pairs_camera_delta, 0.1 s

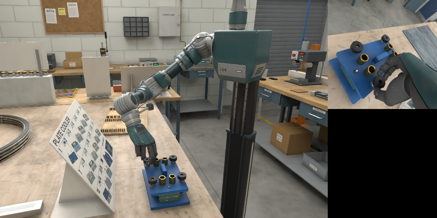R -66 188 870, 0 95 30, 65 23 -73, 25, tips 15 28 124, 24 69 126, 6 66 125, -10 40 66, -21 39 59. Base. Camera 545, 0 -95 -32

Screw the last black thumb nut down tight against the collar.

position x=+0 y=-2 z=+2 rotation rx=+0.3 ry=+20.1 rz=+6.1 grip=-19 thumb thumb_x=+2 thumb_y=+16 thumb_z=-5 index index_x=-1 index_y=-7 index_z=-1 middle middle_x=-1 middle_y=-6 middle_z=-3 ring ring_x=+0 ring_y=+0 ring_z=-3 little little_x=+1 little_y=+0 little_z=-3 | base forward=+0 left=+0 turn_left=+0.0
